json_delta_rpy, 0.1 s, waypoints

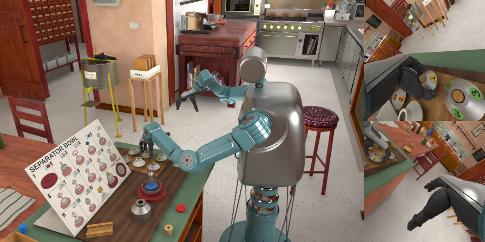R 486 -220 1011, 0 0 -100, 100 0 0, 96, tips 15 -12 123, 21 106 124, 4 106 125. L 633 58 846, 0 0 -100, -76 65 0, 59, tips 15 -10 125, 22 -83 126, 4 -84 126. Base. Camera 54 1303 1697, 26 -86 -44, -96 -29 -1

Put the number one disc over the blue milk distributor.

{"right": {"position": {"x": 1.0, "y": 0.3, "z": 0.3}}, "left": {"position": {"x": 0.0, "y": -0.2, "z": 0.7}, "grip": 0.47, "thumb": {"thumb_x": 0.1, "thumb_y": -6.1, "thumb_z": -0.1}, "index": {"index_x": -0.1, "index_y": 3.4, "index_z": -0.3}, "middle": {"middle_x": 0.0, "middle_y": 3.3, "middle_z": -0.1}}, "base": {"forward": 0.0, "left": 0.5, "turn_left": 0.0}}
